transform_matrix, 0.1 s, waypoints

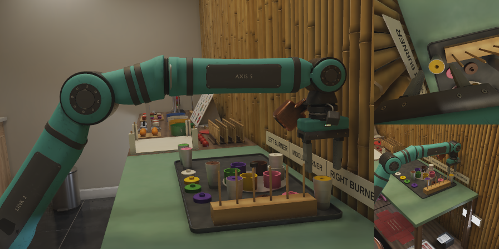R 924 249 916, 0 0 -100, -94 -34 0, 63. Base. Camera 806 -617 1168, -25 96 -15, 97 24 -6
matrix: 0.344 -0.939 0.002 0.924 -0.939 -0.344 0.001 0.249 0.000 -0.002 -1.000 0.916; gripper: 0.063
base: 0.000 0.000 0.000

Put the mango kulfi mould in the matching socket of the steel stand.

matrix: 0.343 -0.939 0.003 0.924 -0.939 -0.343 0.001 0.250 0.000 -0.003 -1.000 0.901
